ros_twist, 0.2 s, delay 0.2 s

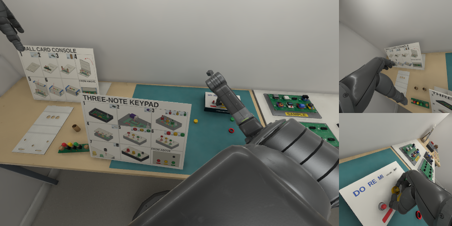R 308 -594 35, 0 0 -100, -39 -92 0, 11, tips 17 29 107, 17 64 108, 6 45 63, -10 42 56, -22 42 51. L 602 59 467, 0 0 -100, -100 0 0, 96, tips 15 12 123, 21 -106 124, 4 -106 125, -13 -107 122, -28 -104 102. Base. Head -35 52. Camera 56 -46 644, 50 -35 -80, -57 -82 0

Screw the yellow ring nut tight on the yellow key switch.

right_twist: {linear: {x: 0.001, y: -0.003, z: 0.000}, angular: {x: -0.01, y: 0.01, z: 1.80}}
right_gripper: {position: 0.016}
right_thumb: {thumb_x: -0.001, thumb_y: -0.013, thumb_z: 0.001}
right_index: {index_x: -0.001, index_y: 0.010, index_z: 0.000}
right_middle: {middle_x: 0.000, middle_y: 0.000, middle_z: 0.000}
right_ring: {ring_x: 0.000, ring_y: 0.000, ring_z: 0.000}
right_little: {little_x: 0.000, little_y: 0.000, little_z: 0.000}
left_twist: {linear: {x: -0.004, y: -0.002, z: 0.002}, angular: {x: 0.00, y: 0.00, z: 0.00}}
left_gripper: {position: 0.096}
left_thumb: {thumb_x: 0.000, thumb_y: 0.000, thumb_z: 0.000}
left_index: {index_x: 0.000, index_y: 0.000, index_z: 0.000}
left_middle: {middle_x: 0.000, middle_y: 0.000, middle_z: 0.000}
left_ring: {ring_x: 0.000, ring_y: 0.000, ring_z: 0.000}
left_little: {little_x: 0.000, little_y: 0.000, little_z: 0.000}
cmd_vel: {linear: {x: 0.000, y: 0.000}, angular: {z: 0.00}}
head: {pan: 0.00, tilt: 0.00}
